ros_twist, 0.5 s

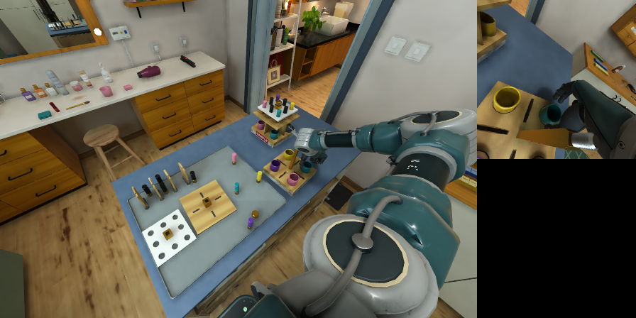R 356 -640 88, 0 1 -100, -16 -99 -1, 55, tips 15 11 124, 24 81 125, 6 82 126, -10 41 64, -22 39 58. Base. Head -39 48. Camera 156 -57 717, 50 -42 -76, -63 -78 1

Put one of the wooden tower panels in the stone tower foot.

twist: {linear: {x: 0.000, y: 0.000, z: 0.110}, angular: {x: 0.00, y: 0.00, z: 0.00}}
gripper: {position: 0.055}
thumb: {thumb_x: 0.000, thumb_y: 0.000, thumb_z: 0.000}
index: {index_x: 0.000, index_y: 0.000, index_z: 0.000}
middle: {middle_x: 0.000, middle_y: 0.000, middle_z: 0.000}
ring: {ring_x: 0.000, ring_y: -0.002, ring_z: 0.003}
little: {little_x: 0.001, little_y: 0.000, little_z: 0.002}
cmd_vel: {linear: {x: 0.000, y: 0.000}, angular: {z: 0.000}}
head: {pan: 0.00, tilt: 0.00}
